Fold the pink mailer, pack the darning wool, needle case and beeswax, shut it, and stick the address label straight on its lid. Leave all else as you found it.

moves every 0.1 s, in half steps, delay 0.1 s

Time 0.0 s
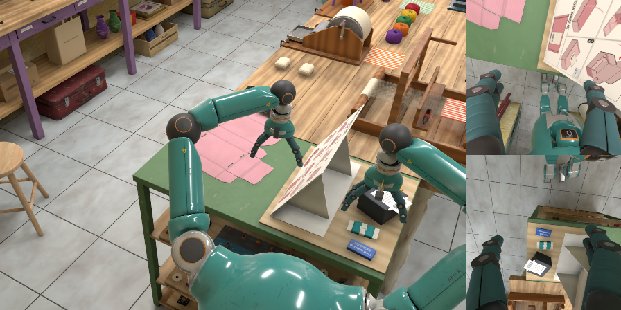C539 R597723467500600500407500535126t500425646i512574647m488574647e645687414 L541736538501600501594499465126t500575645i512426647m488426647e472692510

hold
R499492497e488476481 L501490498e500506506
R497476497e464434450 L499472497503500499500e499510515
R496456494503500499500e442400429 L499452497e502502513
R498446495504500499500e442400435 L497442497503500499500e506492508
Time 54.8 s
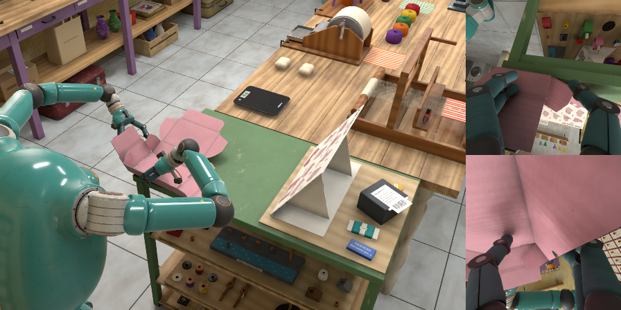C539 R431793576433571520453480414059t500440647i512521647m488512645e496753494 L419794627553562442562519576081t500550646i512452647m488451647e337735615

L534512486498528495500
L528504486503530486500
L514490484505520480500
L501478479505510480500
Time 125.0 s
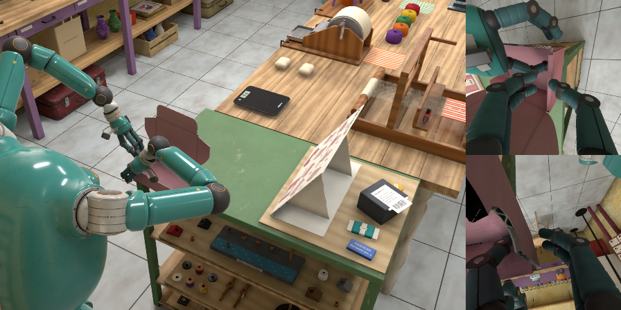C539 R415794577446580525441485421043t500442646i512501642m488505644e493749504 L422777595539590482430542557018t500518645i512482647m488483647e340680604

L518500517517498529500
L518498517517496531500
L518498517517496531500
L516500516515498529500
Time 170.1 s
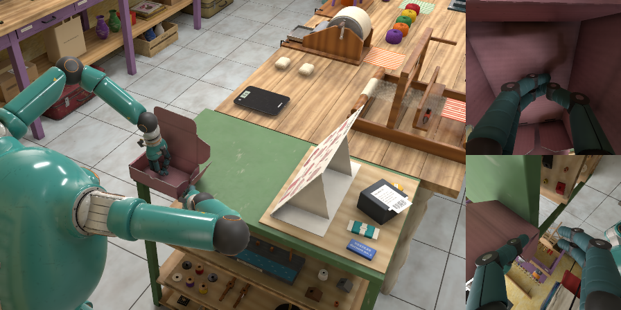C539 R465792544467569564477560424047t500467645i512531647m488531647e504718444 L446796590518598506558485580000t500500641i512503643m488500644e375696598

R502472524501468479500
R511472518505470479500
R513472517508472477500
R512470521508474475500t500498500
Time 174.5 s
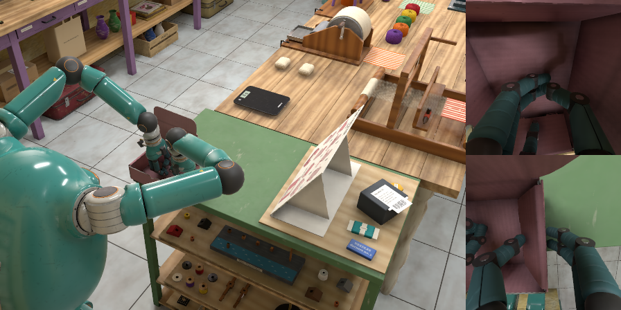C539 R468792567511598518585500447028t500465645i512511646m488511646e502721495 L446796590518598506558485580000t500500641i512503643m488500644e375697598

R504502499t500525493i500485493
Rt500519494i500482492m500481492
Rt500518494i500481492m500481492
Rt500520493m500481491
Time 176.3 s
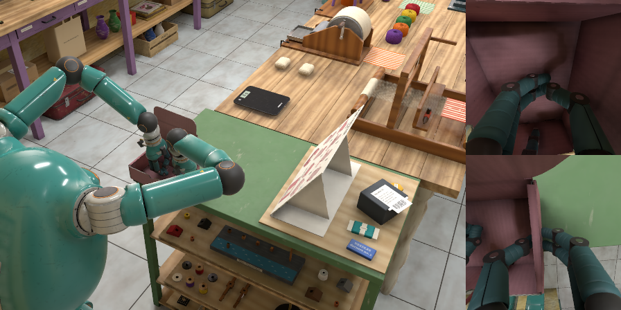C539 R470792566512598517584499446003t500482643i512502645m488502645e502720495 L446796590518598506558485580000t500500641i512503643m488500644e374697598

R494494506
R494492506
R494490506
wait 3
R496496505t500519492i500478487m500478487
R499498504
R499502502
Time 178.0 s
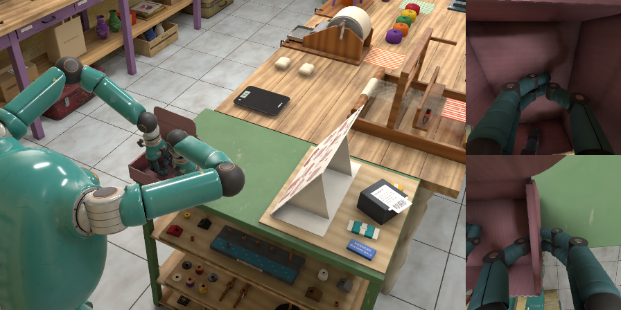C539 R470792566512598518584500446003t500481643i512501644m488501644e502721494 L446796590518598506558485580000t500500641i512503643m488500644e375697598

hold
hold
hold
R499514502t500512496i500491496m500491496e496498505
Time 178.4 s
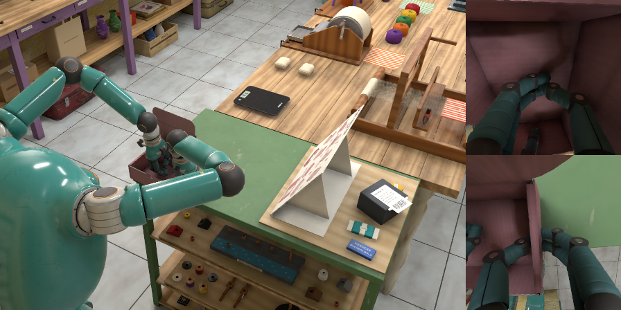C539 R470793566511598518584500446003t500481643i512502644m488502644e502721494 L446796590518598506558485580000t500500641i512503643m488500644e375697598

R499510502t500499500i500499500m500499500
R499508504t500498500i500501500m500501500
R499506504t500497500i500502500m500502500
R497504503i500502500m500502500
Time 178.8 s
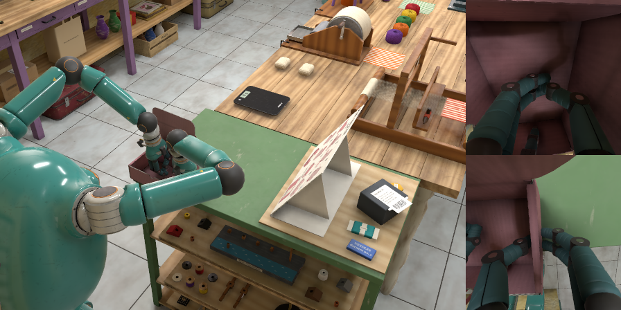C539 R469793566511598518584500446008t500479643i512504645m488504645e502720494 L446796590518598506558485580000t500500641i512503643m488500644e375697598

R497500503
R497500503t500501500m500500499
Rt500503500i500499499
R499502504t500505500
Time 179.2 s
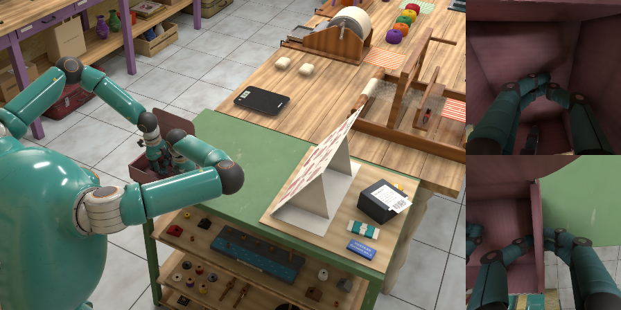C539 R469792567511598518584500446010t500479643i512507645m488507645e502720495 L446796590518598506558485580000t500500641i512503643m488500644e374696598

R497500503t500506500m500498499
Rt500505500
Rt500504499i500497498m500497498
Rt500504499i500496498m500496498
Ri500495498m500495498
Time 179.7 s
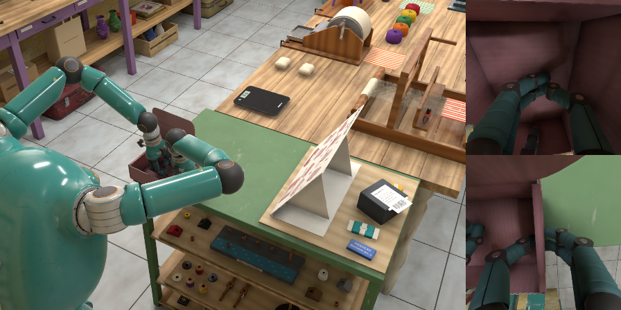C539 R469792567511598518584500446007t500484644i512508645m488508645e502720495 L446796590518598506558485580000t500500641i512503643m488500644e375696598

Rt500504499
Ri500494498m500494498
Rt500504498i500493497
Rt500505498m500493497
Ri500493497m500493497
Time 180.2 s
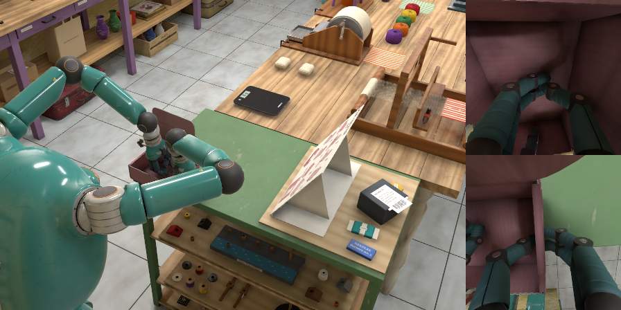C539 R469792567511598517584500446005t500484643i512507645m488507645e502720495 L446796590518598506558485580000t500500641i512503643m488500644e375696598

Rt500505498i500492497m500493497
Rm500492497
Ri500492496
Rt500506497i500492496
Ri500491496m500492496
Ri500491496m500491496
hold
Rt500507497m500491496
Ri500491495
Ri500490495
Rt500508497m500490495
R499500504
Ri500490495
hold
Rt500509496i500489495m500490495
hold
Rm500489495
hold
Rt500510496
hold
Ri500488495
Ri500488494m500489494
Rt500511495m500488494
hold
Rt500512495i500488494
hold
hold
Ri500487494
Rt500513495
Rm500487494
Rt500513494i500487493
Rt500513494
Ri500486493m500487493
Rt500514494
Rm500486493
hold
hold
Rt500514493i500486492
hold
Rt500515493i500485492
Rm500485492
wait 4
Rt500515492i500484492
Rt500512493i500489493m500490493
R497500503t500504496i500505497m500505497
R496500505t500501498i500509498m500510498
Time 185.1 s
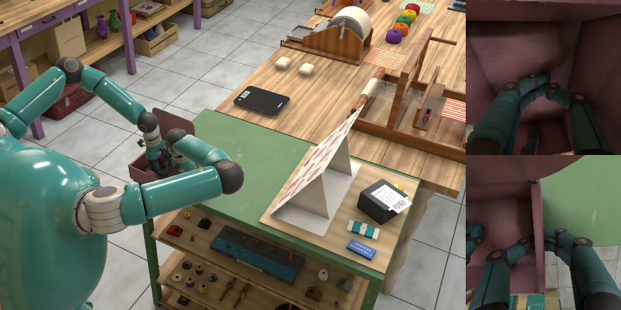C539 R468793567511598517584500446005t500485642i512508644m488508644e502720495 L446796590518598506558485580000t500500641i512503643m488500644e375696598

Rt500498500i500512499m500513499
Rt500494502i500512501m500513501
Rt500491503i500512503m500511503
Rt500490503i500509503m500508503
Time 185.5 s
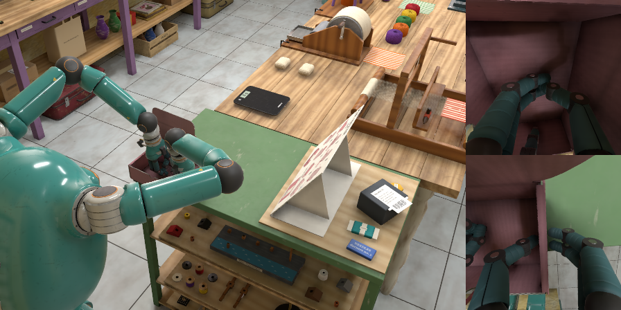C539 R468792567511598518584500446020t500483642i512519643m488520643e501720496 L446796590518598506558485580000t500500641i512503643m488500644e375697598

Rt500491503i500505503m500505503
R502492501
R500470500i500501501m500501501
R501450498
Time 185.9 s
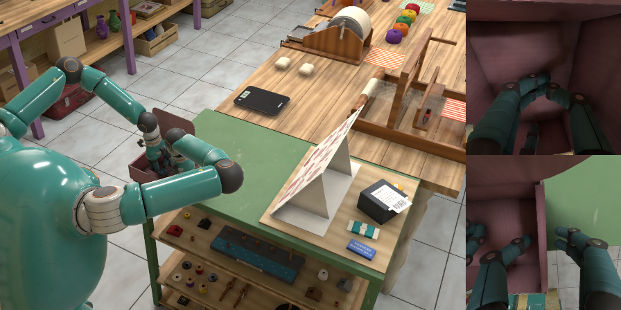C539 R468791567511598518584500446036t500473645i512526647m488527646e501719495 L446796590518598506558485580000t500500641i512503643m488500644e375697598

R501444496
R509450493
R520462486
R525474483
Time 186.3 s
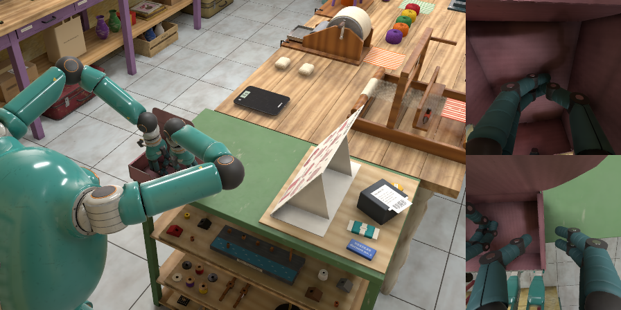C539 R470779565511598518584500446037t500473646i512526647m488527647e502713492 L446796590518598506558485580000t500500641i512503643m488500644e375697598

R514490490
hold
hold
R504510499
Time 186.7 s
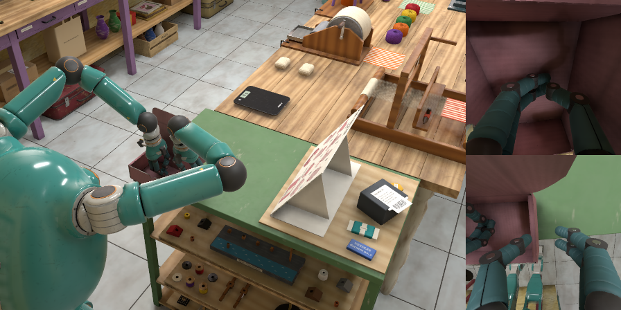C539 R471777564511598518584500446037t500473646i512526647m488527647e503712489 L446796590518598506558485580000t500500641i512503643m488500644e375697598

R507520498
R504522499
R502520501
R502522501
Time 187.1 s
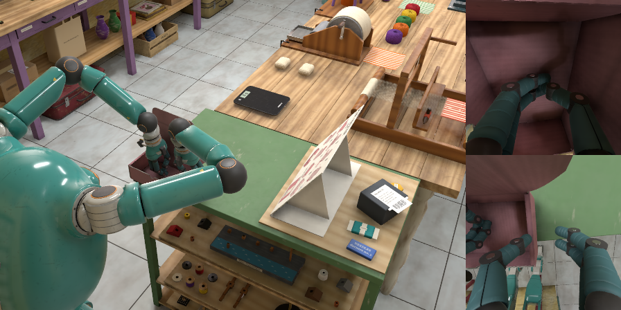C539 R472780563511598518584500446037t500473646i512526647m488527647e503714489 L446796590518598506558485580000t500500641i512503643m488500644e375697598

R502522501
hold
hold
R505516498
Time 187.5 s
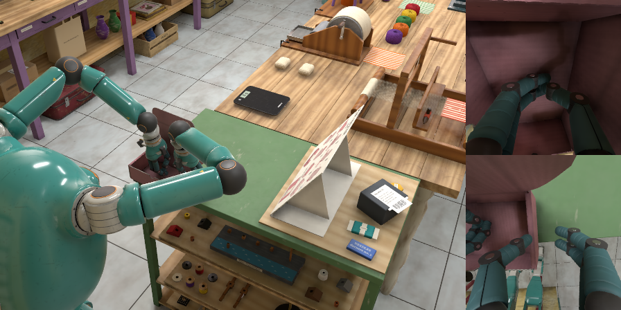C539 R472782564511598519584501446036t500474645i512526647m488527647e503715489 L446796590518598506558485580000t500500641i512503643m488500644e375697598

Rt500498501
R505516498t500498502
Rt500497502
R505514498
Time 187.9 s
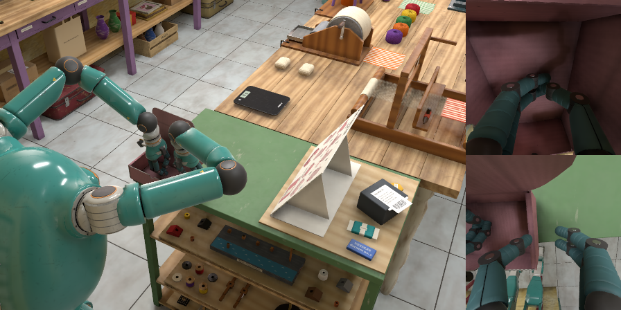C539 R472782564510598519584501446036t500474645i512526647m488527647e503715489 L446796590518598506558485580000t500500641i512503643m488500644e375697598

R505504498
R505490498t500497502
R504480499
R502474501
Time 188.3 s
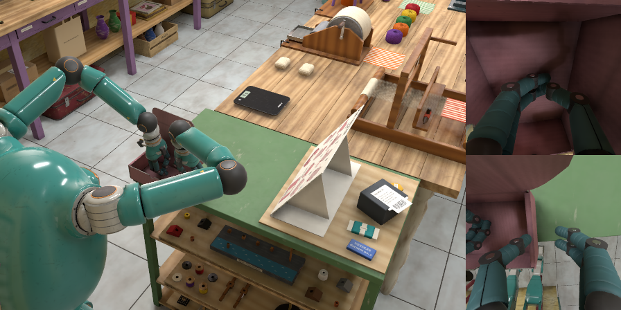C539 R472780563511598518584501446038t500471646i512526647m488527647e503714489 L446796590518598506558485580000t500500641i512503643m488500644e375697598

R501482503t500501499
Rt500502499
hold
hold
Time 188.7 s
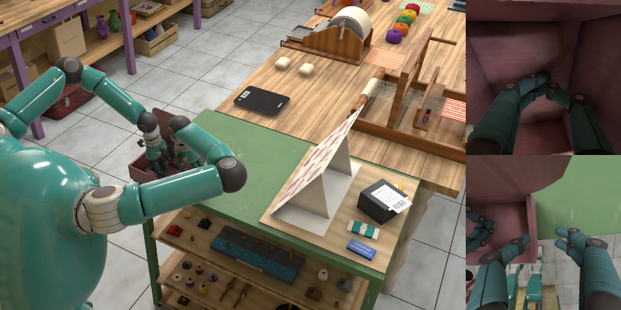C539 R472777563511598518584500446037t500472646i512526647m488527647e503713489 L446796590518598506558485580000t500500641i512503643m488500644e375696598

L493488495
L491452495497498503500
L494428500498488499500
L485434501496476501500
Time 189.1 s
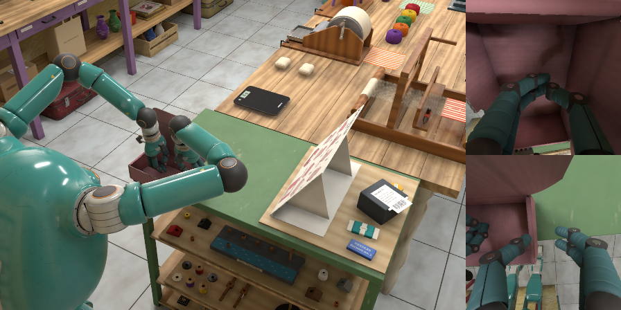C539 R472777564511598518584500446037t500472646i512526647m488527647e503712489 L444787589517598505556486582000t500499642i512502643m488500644e371691598

L484454505495468502500
L484470509495466502500
L482482509495464502500
L482484509495464502500e489478494
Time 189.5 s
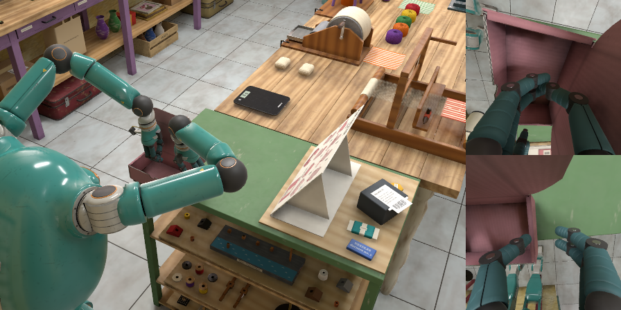C539 R472777563511598518584500446037t500472646i512526647m488527647e503712489 L441779591515599505534490594000t500499642i512502643m488500644e367685597

Re500494500 L482482509495464502500t500481488i500514492m500516491
L482484509495464502500t500487492i500509496m500510495
L484484509496464501500t500492495i500504498m500506497
L483492507493464502500t500499499i500499501m500501500
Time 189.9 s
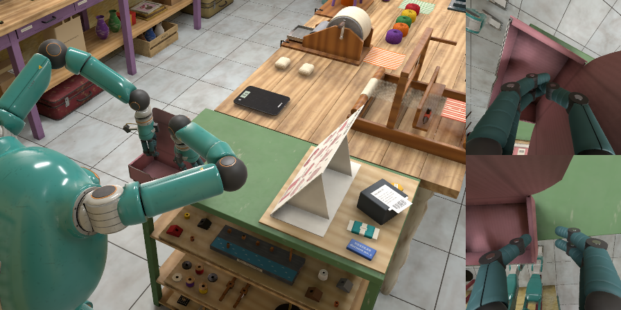C539 R472777563511598518584500446037t500472646i512526647m488527647e503711489 L437775593513599505507494600000t500500642i512501644m488499645e364680596

L485494507493464502500t500504501i500495502m500497501
L485496507495464502500t500504501m500497501
L484500509496462501500i500496502
L485502507496462501500i500496502
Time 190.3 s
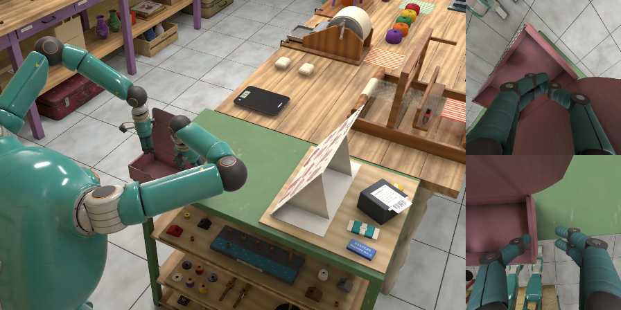C539 R472777563511598518584500446037t500472646i512526647m488527647e503712489 L433774594511599504480498598000t500502643i512500645m488496646e362678596

L487504508496464501500t500503501i500495502
L487506508495464502500m500498501
L485506507495464502500t500504501
L485506507496464501500
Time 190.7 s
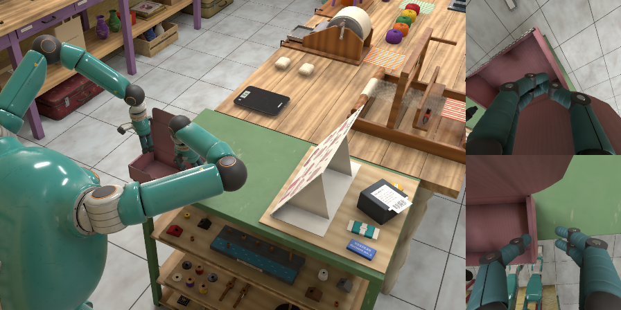C539 R472777563511598518584500446037t500472646i512526647m488527647e503712489 L430775596509600503454501589000t500503642i512499645m488496646e361677596

L485506507496464501500i500495502
L485504507496464501500t500504501i500494502
L487504508496464501500t500504500
L487506508495464502500m500499500
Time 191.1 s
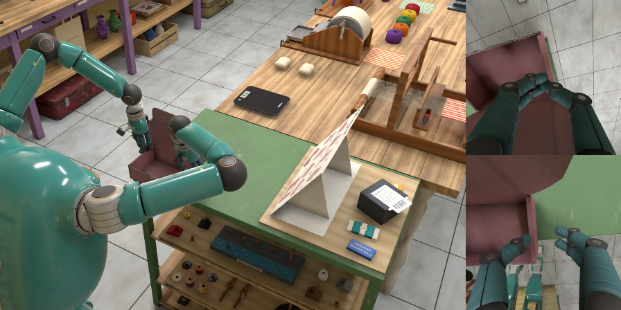C539 R472777563511598518584500446037t500472646i512526647m488527647e503712489 L427775598508600502429504571000t500504642i512499645m488495646e360675595

L485506507495464502500i500493502
L487504506497466501500
L492504504498478499500t500490495i500507496m500509496
L497502501t500479489i500517491m500517491
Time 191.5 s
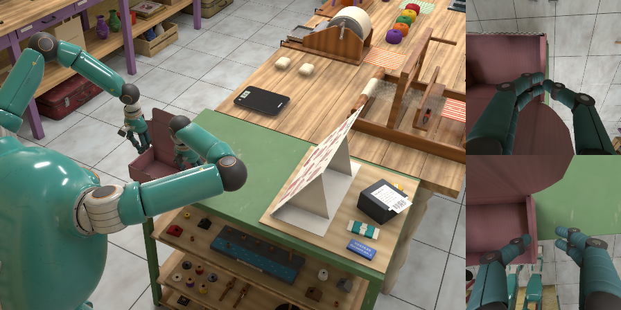C539 R472777563511598517584500446037t500472646i512526647m488527647e503712489 L425776599508600501417506555000t500506642i512494646m488495646e359674595

Lt500508503i500499501m500499501
Lt500508504
L500502500
L503508497t500505502i500498501
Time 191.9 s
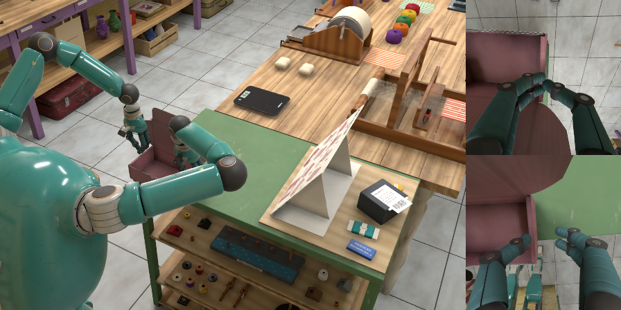C539 R472777563511598517584500446037t500472646i512526647m488527647e503712489 L425776599508600501417506555000t500510644i512494647m488495647e359675595

L508516494t500501501
L508518494i500501500
L503516497m500501500
L500516500t500501500
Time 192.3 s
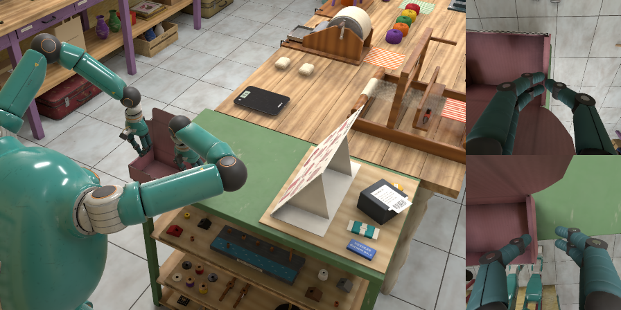C539 R472777563511598517584500446037t500472646i512526647m488527647e503712489 L426779598508600501417506555000t500511645i512494647m488495647e361676595

L497518501t500491495i500509496m500509496
L497518501t500489494i500510495m500510495
L495522502499500502500t500494497i500506497m500506497
L495522502
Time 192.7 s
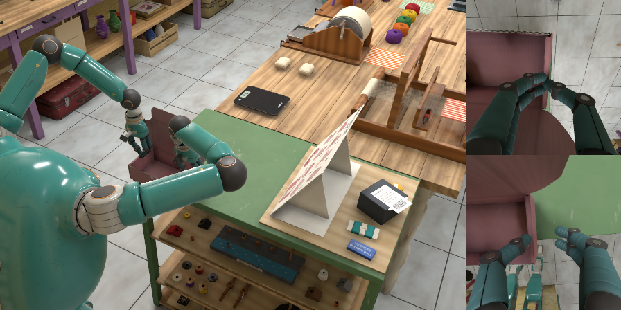C539 R472777563511598518584500446037t500472646i512526647m488527647e503712489 L426781598508600502417506555000t500509643i512497645m488497645e362677595

Lt500494499
Lt500498501i500502500m500502500
hold
hold
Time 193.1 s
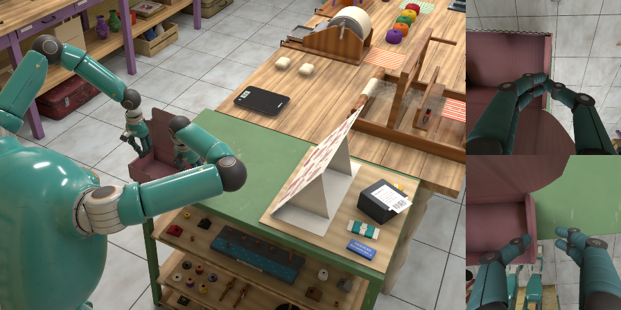C539 R472777563511598517584500446037t500472646i512526647m488527647e503712489 L426781598508600502417506555000t500508643i512496646m488496646e362677595

hold
L497522501506500513500
L497522501513500524500
L499520502515500529500
L499520502515500529500
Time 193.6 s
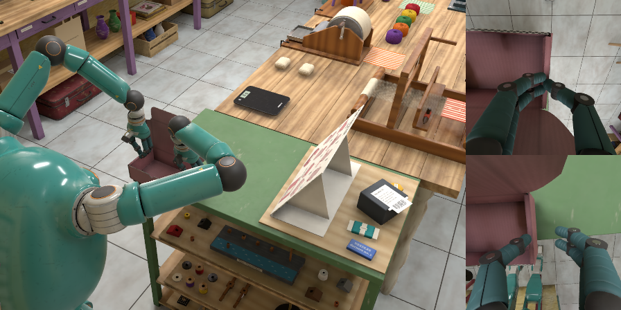C539 R472777563511598517584500446037t500472646i512526647m488527647e503712489 L426781598498600508417494555000t500509644i512497646m488497645e370676590

L499522504513500524500
L496524505509500518500
L494528506505500510500
L494532506
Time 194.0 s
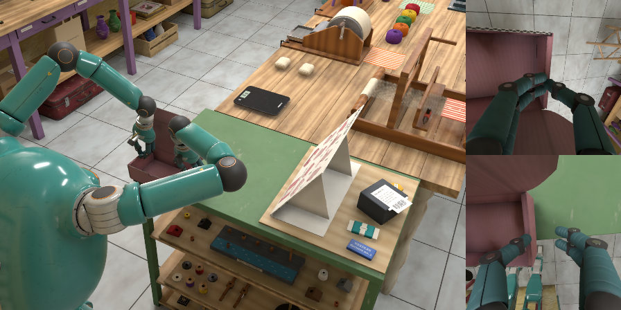C539 R472777563511598518584500446038t500472646i512526647m488527647e503712489 L427781598483597517419477554000t500510644i512498645m488498645e378678585

hold
R501502503
Rt500501499
L491530507
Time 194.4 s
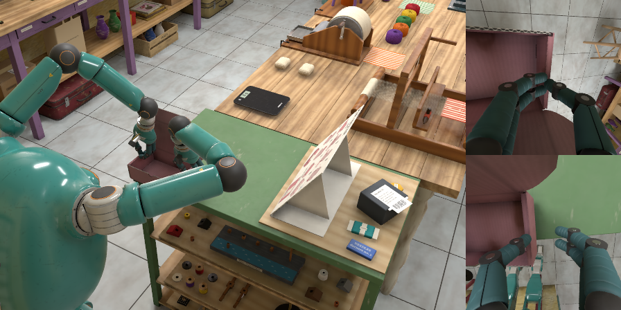C539 R472777563511598518584500446038t500472645i512526647m488527647e503712489 L427781598483597518419476554000t500510644i512498645m488499644e378678584

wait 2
Rt500502500 L492534506501500504500
L494536506503500510500
L494540506502500511500
L494542506502500511500
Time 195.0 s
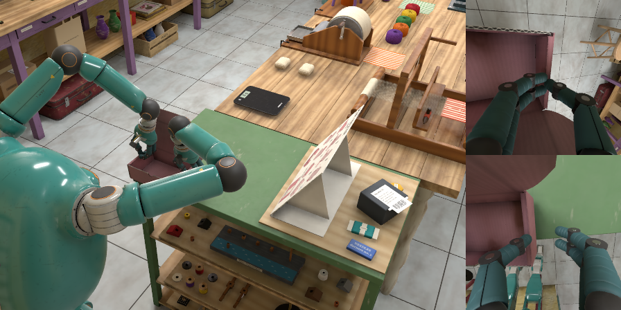C539 R472777563511598518584500446036t500473645i512526647m488527647e503712489 L427782598478595521420470553000t500510644i512498645m488499645e381679582

L494544506503500510500
L492546506503500510500
hold
hold
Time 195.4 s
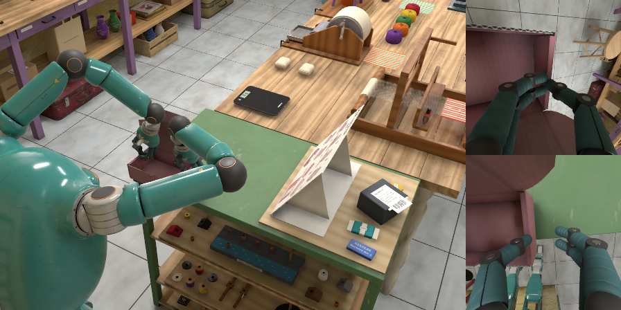C539 R472777563511598518584500446036t500473645i512526647m488527647e503712489 L427782597473593524422464551000t500511644i512499645m488499645e385681580

L502502505498500499500
Rt500500501 L501502504500500500500
L500506506t500495499i500502500m500501500
Rt500499500 Lt500495498i500503499m500503499
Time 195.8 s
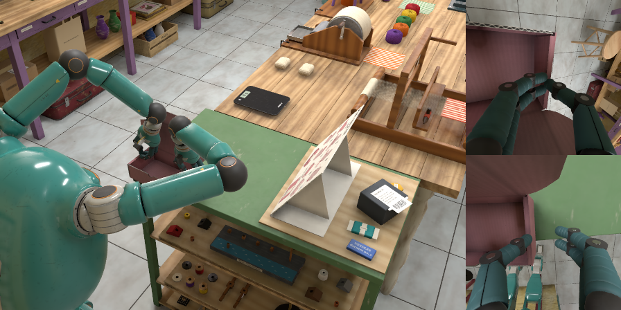C539 R472777563511598517584500446036t500473646i512526647m488527647e503712489 L427782598472593525422463551000t500510645i512498645m488498645e385681579

Lt500494497i500504498m500504498
R499498502t500493500i500506500m500506500 L497498501t500493497i500505498m500505498
R499482502t500491500i500509500m500509500 L497476501
R499464502 L485458506497504501500t500491497m500506498
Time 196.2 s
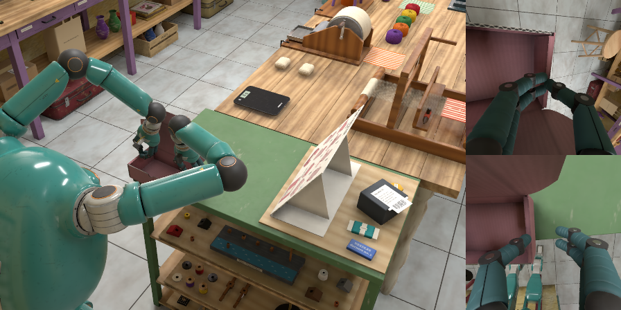C539 R472775563511598517584500446045t500468646i512530647m488531647e503711489 L427779598473593525422464551000t500508644i512499645m488499645e384679579

R499456502503500499500t500495500 L455458514499516502500t500493497i500505498m500505498
R497458501 L428472524501524504500t500492496
R494460504503502497500 L414484529500530506500t500491496i500506497m500506497e425464533
R495462507506502496500 L409490532500532506500t500490496i500507497m500507497e414478546
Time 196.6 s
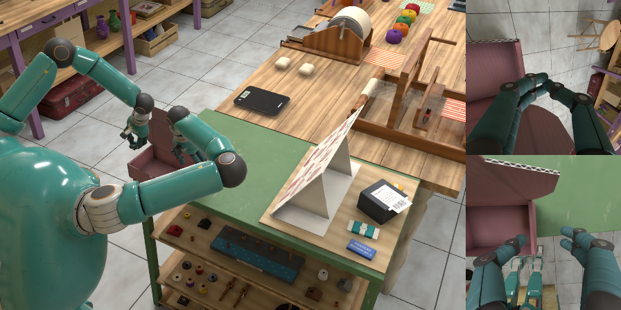C539 R472765564513597519584500446054t500464646i512535647m488535647e502706488 L414772603474592529432461562000t500507644i512499645m488500645e372670583

R495460509508502496500 L407490531502532507500t500490495i500507496m500507496e400490556
R493462508508502496500 L407492531502532507500t500489495i500508496m500508496e394508561
R493458508508502494500 L409490532502532507500t500493497i500505498m500505498e382514559
R493462508506502494500 L409492532502532507500t500499500i500500501m500499500e377530555
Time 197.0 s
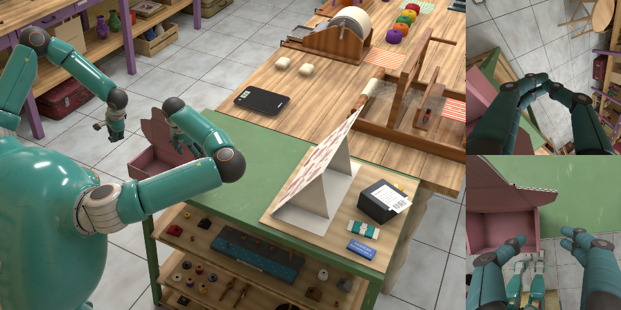C539 R471756566516595525583500444054t500463646i512535647m488535647e501702488 L394770611478591536451458576000t500506644i512500645m488500645e348670596

R492458510508502494500 L409488532502530505500t500501501i500498501m500498501e372530540
R491464507508502494500 L407494531502530507500t500501500i500499500m500499500e367536530
R493458508509500493500 L410488533502532507500e366538515
R493462508508502494500 L409492532502532507500t500499499e364544502
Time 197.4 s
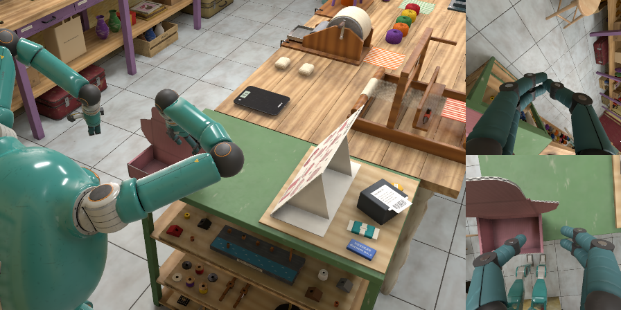C539 R469747568521593531583500444054t500463646i512535647m488535647e500698489 L374767618483589542472455585000t500508645i512498646m488498646e320678603

R492458510510502495500 L408490534502532505500i500501500
R493462508508502494500 L407492531502530507500t500499500e362554471
R493460508508502494500 L409488532502530507500
R495466509506502494500 L423490528502526507500
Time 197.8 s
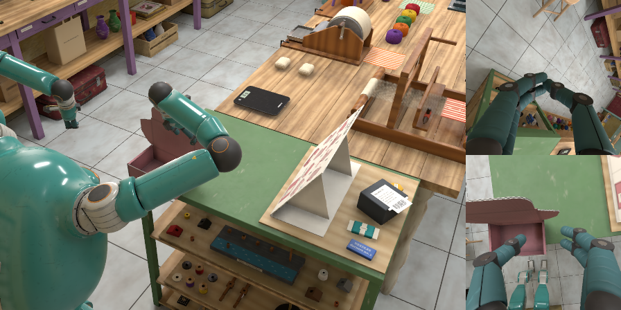C539 R468738570526590537582500442054t500463646i512535647m488535647e499694490 L354765626490588547494453588000t500507645i512498646m488498646e289689597

R496480505 L457496515501516503500
hold
hold
hold
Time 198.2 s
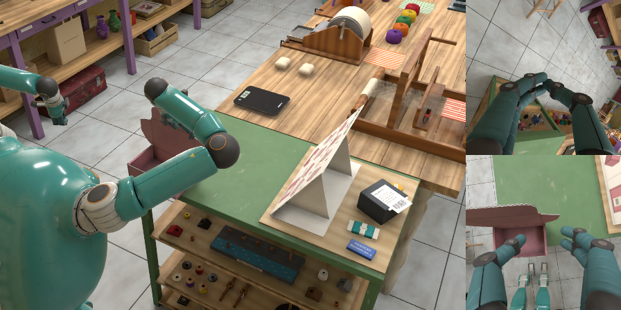C539 R467735570527588538581500442054t500463646i512535647m488535647e498693490 L348764628492588548501452588000t500507645i512498646m488498646e281693593

hold
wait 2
R500502500
hold
R498500499 L500500500
